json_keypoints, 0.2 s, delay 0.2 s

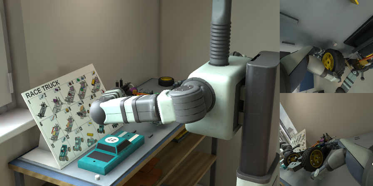R 374 -470 89, 4 98 -17, 98 -1 17, 81, tips 12 -16 100, 17 96 100, 3 95 102, -11 96 99. L 379 -196 81, -25 -96 8, 33 -1 94, 81, tips 13 9 104, 18 -89 104, 3 -85 106, -10 -84 102. Base. Camera -377 1283 772, 46 -82 -35, -87 -49 -1
{"right": {"points": [368.3, -587.8, 108.7, 324.0, -468.9, 79.9, 423.1, -470.4, 97.3], "thumb": [12.5, -16.2, 100.1], "index": [17.4, 95.6, 100.5], "middle": [3.4, 95.4, 102.1], "ring": [-11.0, 96.0, 99.3]}, "left": {"points": [409.5, -80.8, 70.6, 395.8, -196.8, 128.0, 362.5, -196.2, 33.1], "thumb": [12.9, 9.1, 103.6], "index": [17.9, -89.3, 104.2], "middle": [3.0, -85.5, 106.0], "ring": [-10.3, -84.2, 102.4]}, "base": [0.0, 0.0, 0.000]}

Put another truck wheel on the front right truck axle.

{"right": {"points": [368.3, -587.7, 108.9, 324.1, -468.8, 80.0, 423.1, -470.3, 97.5], "thumb": [12.4, -16.3, 100.1], "index": [17.4, 96.0, 100.5], "middle": [3.2, 95.7, 102.4], "ring": [-11.0, 96.0, 99.2]}, "left": {"points": [411.2, -89.8, 69.9, 394.7, -205.0, 123.2, 364.9, -205.1, 39.5], "thumb": [13.1, -16.7, 106.7], "index": [17.3, -74.4, 108.0], "middle": [3.4, -73.2, 106.5], "ring": [-10.4, -84.0, 102.4]}}
